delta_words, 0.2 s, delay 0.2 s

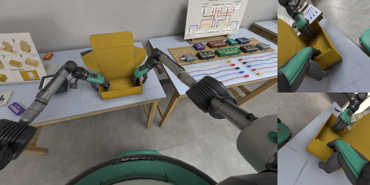R 10 529 459, -1 100 1, -97 -1 -24, 32, tips 15 25 124, 20 73 125, 4 72 125, -12 71 122, -28 72 110. L -233 533 403, 0 100 1, -97 0 -24, 32, tips 15 -23 124, 21 -71 125, 3 -71 125, -12 -72 121, -28 -72 109. Base. Head -5 50. Camera 1337, 1 81 58, 100 -1 0

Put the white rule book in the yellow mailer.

R right 0 open 3t500497500i501499500m500500500r500501500l501502500 L right 2 up 2 near 2 open 3t500502500i500498500m500498500r500499500l500497500 B500500500
